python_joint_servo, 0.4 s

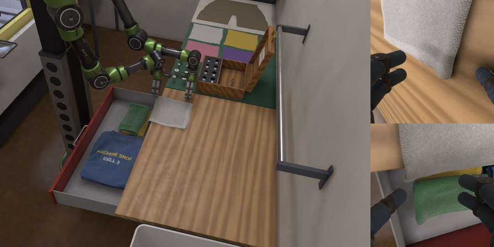R joints -46 9 88 16 -80 132, 395 99 882, 4 -29 -96, 4 -96 29, 59, tips 0 -39 146, 12 38 147, -12 37 147. L joints 0 19 70 4 -87 -88, 588 119 876, 4 -69 -72, -2 72 -69, 80, tips 0 60 144, 12 -38 147, -12 -38 147. Torso joints 735. Base. Camera 779 -1331 2128, -9 70 -71, 97 22 9
right.servo_j([-0.801, 0.156, 1.537, 0.278, -1.394, 2.306])
right.gripper.move(0.059)
right.move_thumb(0.000, -0.039, 0.146)
right.move_index(0.012, 0.038, 0.147)
right.move_middle(-0.012, 0.037, 0.147)
left.servo_j([0.002, 0.326, 1.218, 0.065, -1.524, -1.529])
left.gripper.move(0.080)
left.move_thumb(0.000, 0.060, 0.144)
left.move_index(0.012, -0.038, 0.147)
left.move_middle(-0.012, -0.038, 0.147)
torso.move(0.735)
base.move(0.000, 0.000, 0.000)

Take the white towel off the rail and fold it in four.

right.servo_j([-0.821, -0.023, 1.784, 0.257, -1.425, 2.042])
right.gripper.move(0.060)
right.move_thumb(0.000, -0.038, 0.146)
right.move_index(0.012, 0.038, 0.146)
right.move_middle(-0.012, 0.038, 0.147)
left.servo_j([0.005, 0.115, 1.546, 0.066, -1.558, -1.294])
left.gripper.move(0.070)
left.move_thumb(0.000, 0.044, 0.145)
